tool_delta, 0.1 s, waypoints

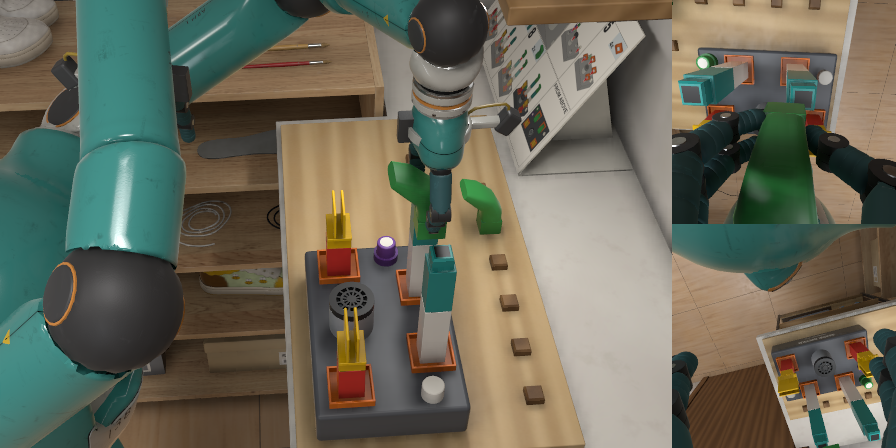R -181 630 699, 0 100 0, 14 0 99, 126, tips 0 -75 146, 12 74 147, -12 74 147. L 103 715 740, 0 100 1, 6 1 -100, 26, tips 0 21 145, 12 -21 147, -12 -21 146. Base. Camera 1030, 0 71 71, 100 0 0

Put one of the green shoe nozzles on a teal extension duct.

R500500499 L507510501499500499486t500480492i500517494m500517494 B499500500
